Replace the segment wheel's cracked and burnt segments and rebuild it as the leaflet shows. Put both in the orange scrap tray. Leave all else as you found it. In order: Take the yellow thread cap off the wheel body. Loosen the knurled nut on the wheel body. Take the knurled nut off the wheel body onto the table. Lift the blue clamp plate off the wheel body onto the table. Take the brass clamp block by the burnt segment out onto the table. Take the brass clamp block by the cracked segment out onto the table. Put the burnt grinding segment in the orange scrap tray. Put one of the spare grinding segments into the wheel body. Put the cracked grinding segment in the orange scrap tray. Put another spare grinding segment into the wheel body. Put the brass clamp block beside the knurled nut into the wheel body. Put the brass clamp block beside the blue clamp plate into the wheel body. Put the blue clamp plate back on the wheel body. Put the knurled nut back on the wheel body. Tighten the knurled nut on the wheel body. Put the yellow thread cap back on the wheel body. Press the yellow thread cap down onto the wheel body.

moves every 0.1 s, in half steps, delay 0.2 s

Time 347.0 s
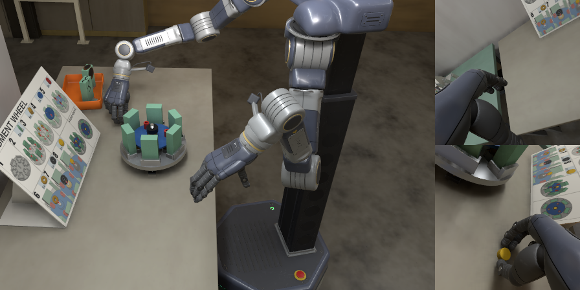C539 R422741577500600500479500402026t516529623i523569625m506570624r490540565l479539558e495676631 L509676428500600500597500522096t515512623i521394624m504394625r487393622l472396602e561690458

Ri500496500
Rt500505500i500495500m500495500
Rt500505500i500494500m500494500
Rm500495500
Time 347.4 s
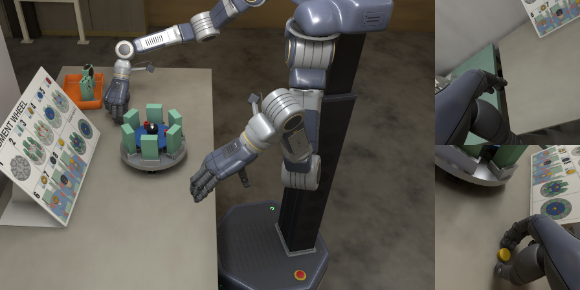C539 R422741577500600500479500402027t515526624i523568625m506568626r490540566l479539560e495676631 L509676428500600500597500522096t515512623i521394624m504394625r487393622l472396602e561690458

Rt500505500i500494500m500495500
Rt500504500i500494500m500494500
Rt499500500i500493500m500499500
Rt500503499i500498499m500499499
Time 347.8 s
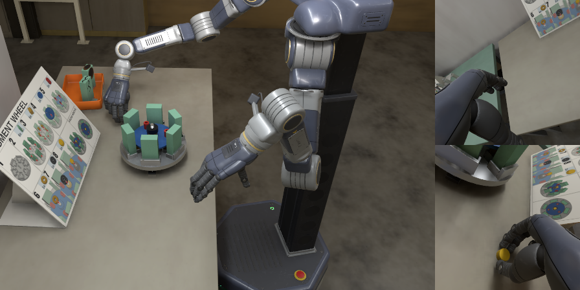C539 R422741577500600500479500402018t515530625i524563626m506563626r490540566l479539560e495676631 L509676428500600500597500522096t515512623i521394624m504394625r487393622l472396602e561690458

Rt501509497i499497498m500497498r500500498l500500499
Rt502514496i499496498m500495498r500500497l500500497
Ri499495498r500500497l501500497
R502496502i499494498m500494498r500500497
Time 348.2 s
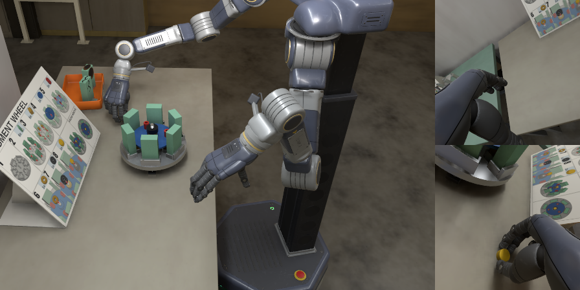C539 R422741577500600500479500402016t515531624i524561625m506562625r490540565l479539559e495676631 L509676428500600500597500522096t515512623i521394624m504394625r487393622l472396602e561690458

R502482502t501511497r500500497l501501498
R502460500r500500497l501500498
R505432497r500500497l500500498
R508412490r500501497l500500498e495476525
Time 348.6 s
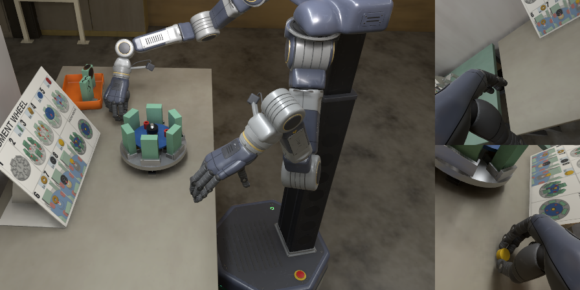C539 R422738577500600500479500402015t516532624i524561625m507561625r490540561l479540556e495675631 L508676428500600500597500522096t515512623i521394624m504394625r487393622l472396602e561690458

R517406477e493474525
R526408467r500501498l500501498e492478519
R534416454e492482510
R541424443e489486504
